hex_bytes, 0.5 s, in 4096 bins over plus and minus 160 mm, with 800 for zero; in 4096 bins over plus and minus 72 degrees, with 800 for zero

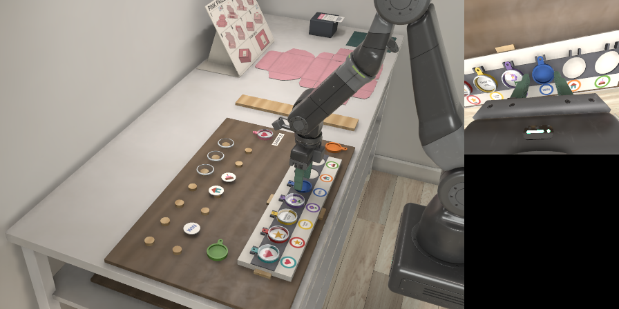R 206 827 1095, 0 100 0, 47 0 88, 51. Base. Camera 886, 1 56 83, 100 -2 0

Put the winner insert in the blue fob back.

AC33D77AF7FC7FF84889F800800800
